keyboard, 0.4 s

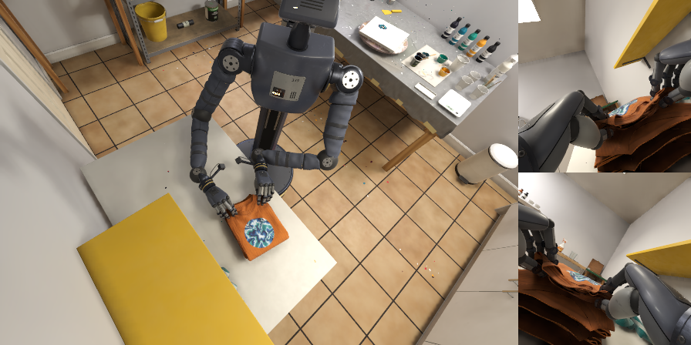R 19 956 290, 58 56 -59, 33 -82 -46, 1, tips 18 37 125, 22 54 127, 8 53 127, -13 47 122, -28 49 109. L 131 960 345, -1 53 -85, -20 83 52, 3, tips 14 -35 125, 22 -53 126, 4 -53 128, -12 -46 121, -28 -49 109. Base. Camera 1040, 12 89 45, 99 -13 0

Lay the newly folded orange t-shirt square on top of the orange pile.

R> a3 r2 w4 x1 L> a2 r2 w4 x3
